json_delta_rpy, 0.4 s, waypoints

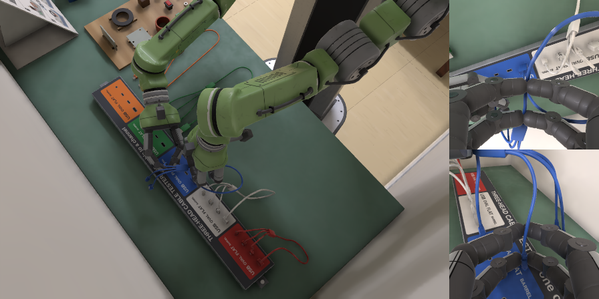R 636 -63 69, 61 69 -38, 77 -63 10, 0, tips 18 -6 146, 18 6 146, -18 9 146, -18 -9 146. L 606 12 138, 12 -9 -99, 57 82 0, 0, tips 18 8 131, 18 -5 132, -18 -7 132, -18 7 132. Base. Camera 829 185 980, -32 -17 -93, -61 79 6

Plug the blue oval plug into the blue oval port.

{"right": {"position": {"x": -6.9, "y": 10.8, "z": 8.3}, "rotation": {"roll": 0.6, "pitch": 2.1, "yaw": 9.9}, "thumb": {"thumb_x": 0.0, "thumb_y": 1.5, "thumb_z": -1.2}, "index": {"index_x": 0.0, "index_y": -2.3, "index_z": -1.2}, "middle": {"middle_x": 0.0, "middle_y": -5.5, "middle_z": -2.2}, "ring": {"ring_x": 0.0, "ring_y": 5.1, "ring_z": -2.3}}, "left": {"position": {"x": 0.3, "y": 0.1, "z": -0.3}, "rotation": {"roll": 0.0, "pitch": -0.1, "yaw": 0.4}, "thumb": {"thumb_x": 0.0, "thumb_y": -7.3, "thumb_z": -5.1}, "index": {"index_x": 0.0, "index_y": 10.9, "index_z": -7.1}, "middle": {"middle_x": 0.0, "middle_y": 11.4, "middle_z": -7.5}, "ring": {"ring_x": 0.0, "ring_y": -11.2, "ring_z": -7.3}}, "base": {"forward": 0.0, "left": -0.1, "turn_left": 0.0}}
